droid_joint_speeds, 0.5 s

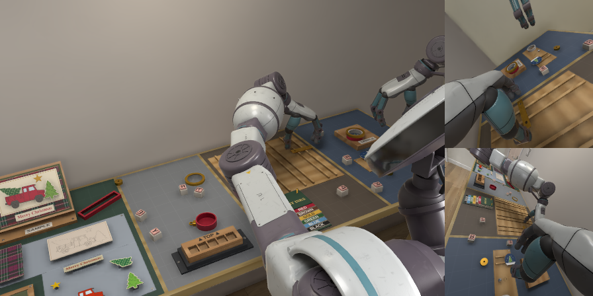R joints 125 74 -76 93 114 -74 -41, 729 -442 162, 0 0 -100, 51 86 0, 39, tips 22 28 153, 33 88 154, 9 88 154. L joints 119 -5 -70 36 98 -74 -54, 915 -223 45, -1 1 -100, 0 100 1, 90, tips 21 -2 153, 34 -113 155, 9 -113 155. Torso joints 276. Base. Camera -238 490 819, 81 -29 -51, -37 -93 -5

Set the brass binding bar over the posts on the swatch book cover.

[0.00, 0.00, 0.00, 0.00, 0.00, 0.00, 0.00, 0.67, 0.000, 0.000, 0.000, 0.000, 0.000, 0.000, 0.000, 0.000, 0.000, 0.00, 0.00, -0.04, 0.00, 0.03, 0.02, -0.01, 0.24, 0.000, 0.000, 0.000, 0.000, 0.000, 0.000, 0.000, 0.000, 0.000, 0.000, 0.000, 0.000, 0.000]
